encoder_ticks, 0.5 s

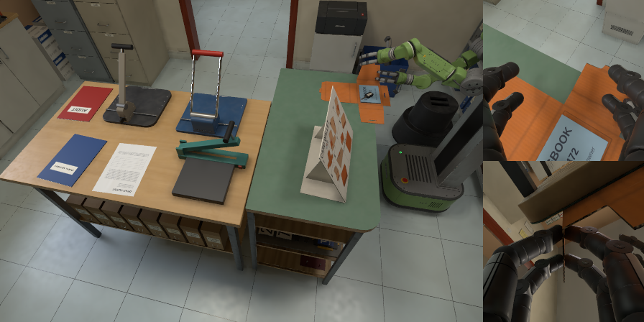R joints -23 -29 16 77 -126 -44 91, 496 -131 30, 100 -2 7, -2 89 46, 0, tips 18 -5 145, 18 6 145, -18 5 146, -18 -6 146. L joints -19 -15 58 69 47 -80 69, 581 -78 157, 50 -58 -64, -83 -52 -19, 92, tips 18 54 147, 18 -54 147, -18 -54 147, -18 54 147. Torso joints 772. Base. Camera 907 1388 1075, 18 -58 -79, -97 -22 -6
1782,1723,2234,2920,610,1549,3087,0,18,-5,145,18,6,145,-18,5,146,-18,-6,146,1830,1882,2705,2831,2585,1137,2830,92,18,54,147,18,-54,147,-18,-54,147,-18,54,147,772,0,0,2048

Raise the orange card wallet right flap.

1764,1714,2259,2906,610,1545,2857,0,18,21,127,18,-33,115,-18,-35,114,-18,36,114,1793,1906,2694,2810,2550,1165,2851,93,18,55,147,18,-54,146,-18,-54,146,-18,54,147,772,0,0,2048
